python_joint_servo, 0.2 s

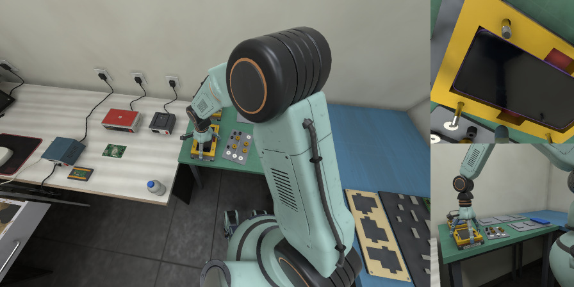R joints -32 34 106 -10 33 50, 397 264 856, 2 0 -100, 99 -16 2, 142, tips 0 -82 147, 72 41 146, -73 41 146. Torso joints 271. Base. Camera 39 210 1503, 49 0 -87, -1 -100 0
arm.servo_j([-0.567, 0.592, 1.846, -0.168, 0.574, 0.867])
arm.gripper.move(0.142)
arm.move_thumb(0.000, -0.082, 0.147)
arm.move_index(0.072, 0.041, 0.146)
arm.move_middle(-0.073, 0.041, 0.146)
torso.move(0.271)
base.move(0.000, 0.000, 0.000)

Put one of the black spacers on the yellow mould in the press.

arm.move_thumb(0.000, -0.083, 0.146)
arm.move_index(0.072, 0.042, 0.146)
arm.move_middle(-0.072, 0.041, 0.147)
